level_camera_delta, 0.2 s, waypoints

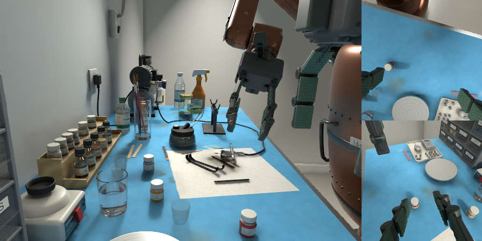R 139 141 491, -28 63 -72, -96 -21 20, 50. L 177 106 284, 0 100 0, -3 0 -100, 138. Camera 327, 1 27 96, 100 -3 0

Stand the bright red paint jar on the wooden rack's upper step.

R503528458482514489500 L500500499500500500500
